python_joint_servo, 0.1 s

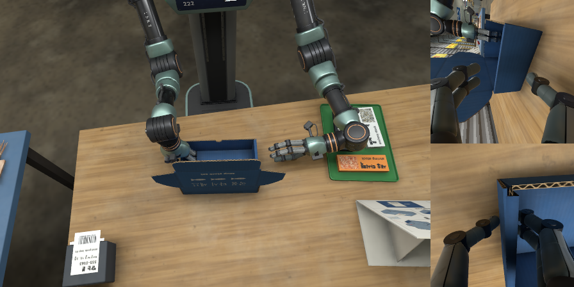R joints 32 -12 81 -5 -111 -84, 576 -130 25, 3 10 -99, 3 99 10, 10, tips 0 -12 143, 12 15 144, -12 15 144. L joints 35 18 56 87 -97 -85, 598 174 91, 5 -95 -30, -10 29 -95, 69, tips 0 45 145, 12 -40 147, -12 -42 147. Torso joints 661. Base. Camera 952 6 922, -44 -3 -90, 5 100 -5
right.servo_j([0.565, -0.209, 1.415, -0.084, -1.939, -1.459])
right.gripper.move(0.010)
right.move_thumb(0.000, -0.012, 0.143)
right.move_index(0.012, 0.015, 0.144)
right.move_middle(-0.012, 0.015, 0.144)
left.servo_j([0.617, 0.310, 0.980, 1.522, -1.693, -1.478])
left.gripper.move(0.069)
left.move_thumb(0.000, 0.045, 0.145)
left.move_index(0.012, -0.040, 0.147)
left.move_middle(-0.012, -0.042, 0.147)
torso.move(0.661)
base.move(0.000, 0.000, 0.000)

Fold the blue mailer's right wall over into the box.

right.servo_j([0.532, -0.184, 1.533, 0.000, -1.953, -1.462])
right.gripper.move(0.034)
right.move_thumb(0.000, -0.028, 0.145)
right.move_index(0.012, 0.027, 0.146)
right.move_middle(-0.012, 0.027, 0.146)
left.servo_j([0.600, 0.332, 0.996, 1.532, -1.695, -1.444])
left.gripper.move(0.074)
left.move_thumb(0.000, 0.046, 0.145)
left.move_index(0.012, -0.045, 0.146)
left.move_middle(-0.012, -0.045, 0.147)
